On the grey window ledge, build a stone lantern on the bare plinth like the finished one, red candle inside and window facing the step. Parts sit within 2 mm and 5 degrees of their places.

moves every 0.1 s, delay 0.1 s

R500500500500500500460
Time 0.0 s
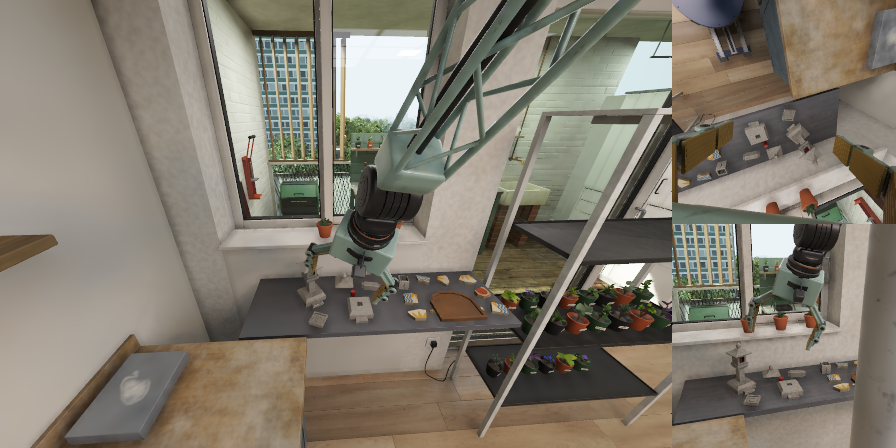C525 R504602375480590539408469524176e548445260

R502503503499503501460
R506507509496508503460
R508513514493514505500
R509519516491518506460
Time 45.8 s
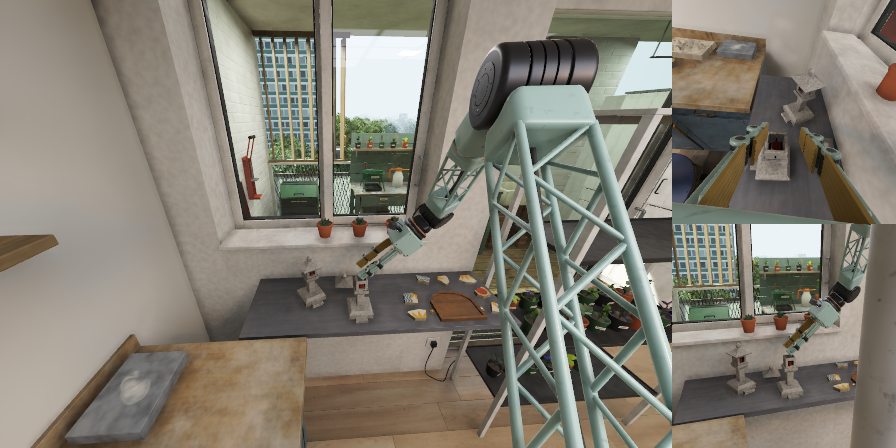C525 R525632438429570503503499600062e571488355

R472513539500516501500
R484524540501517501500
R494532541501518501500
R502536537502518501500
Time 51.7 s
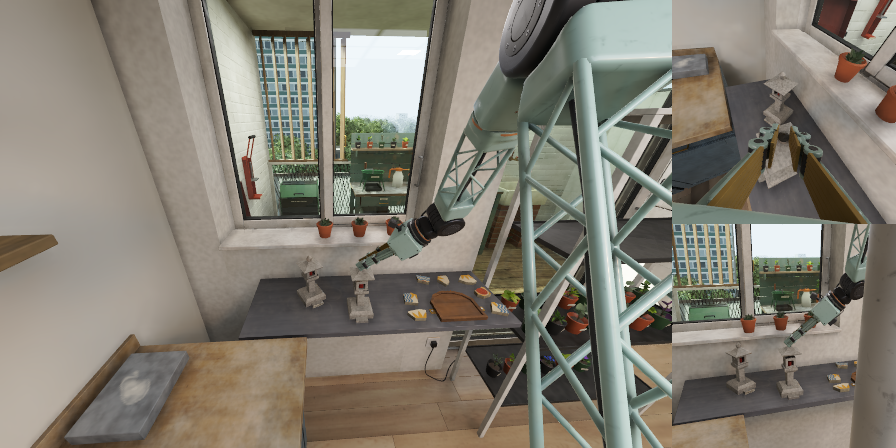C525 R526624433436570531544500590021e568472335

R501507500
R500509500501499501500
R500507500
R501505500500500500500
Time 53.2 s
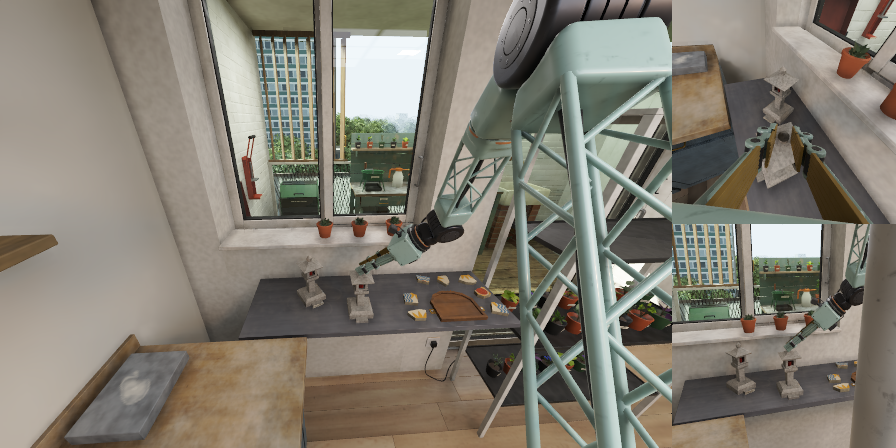C525 R526629433435569532543499590038e569475338

hold
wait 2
R505493497
R511486494500500500540
R521480489500500500540
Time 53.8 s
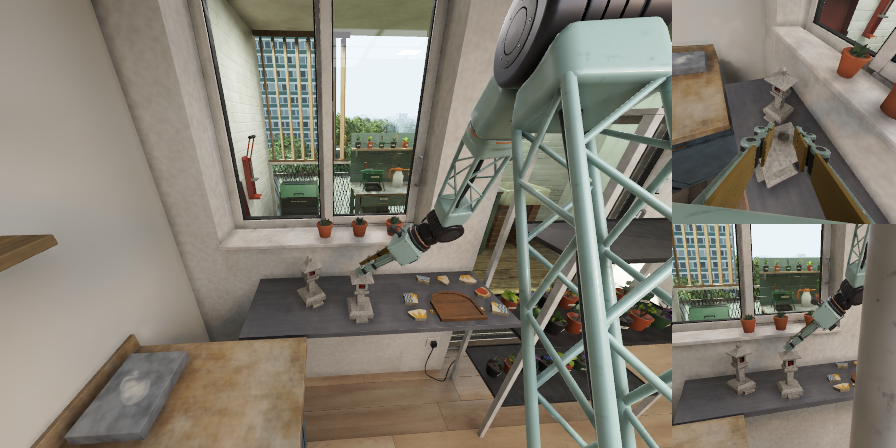C525 R527628432435569532543499590038e570473336

R529480486500500500540
R533484484499500500540
R531490484499500500540
R523495488499499500536
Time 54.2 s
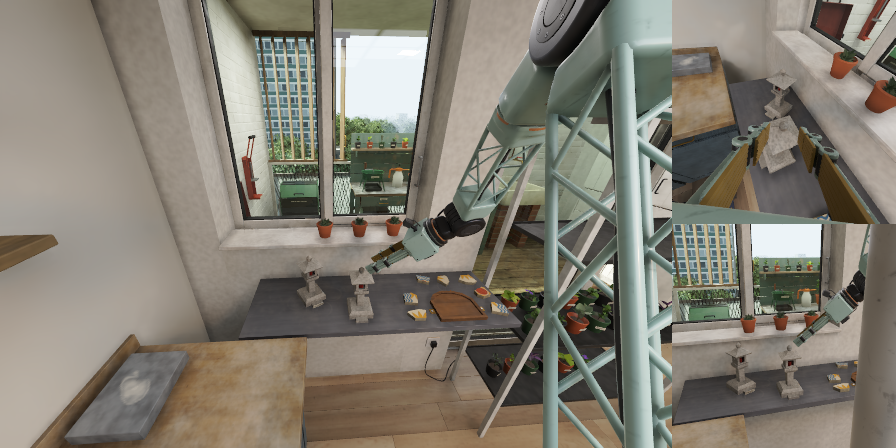C525 R538620427436569532544499590064e574469329

R517498491
R510500495
R505500497
R502500499
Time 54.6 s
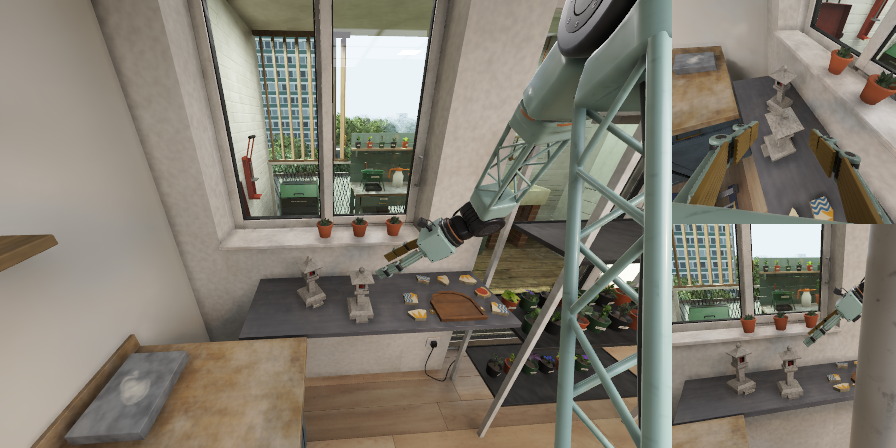C525 R546619423435569532543499590100e578468326

R502500500
hold
hold
hold
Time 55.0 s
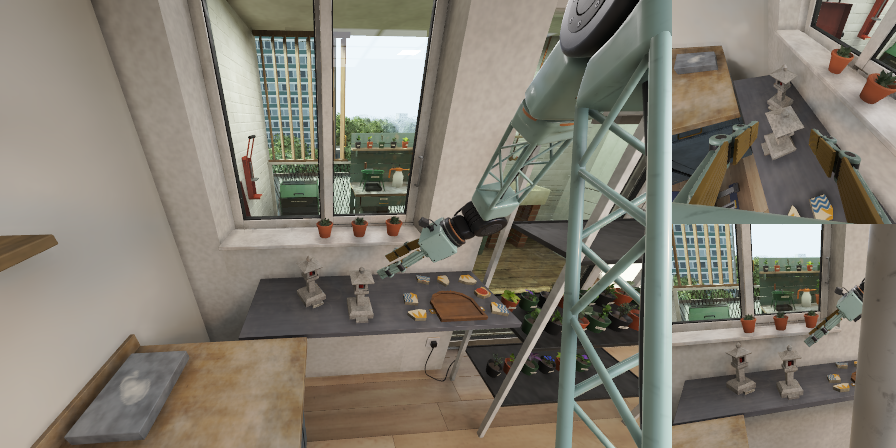C525 R547619423435570531543500590100e579468326

hold
hold
hold
hold
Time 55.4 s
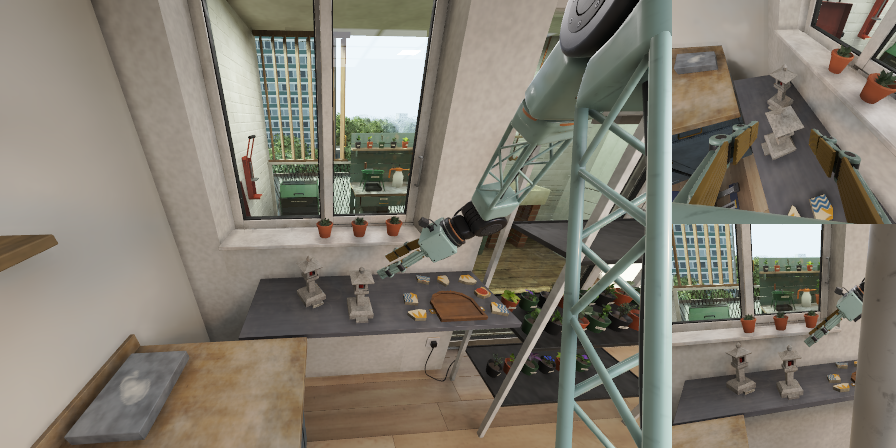C525 R547619423435570531543500590100e579468326

hold
hold
hold
hold
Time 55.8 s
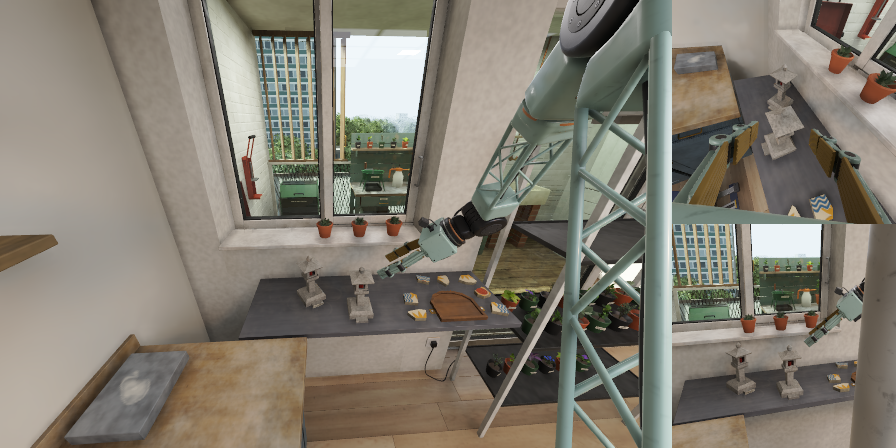C525 R547619423435570531543500590100e579468326

done
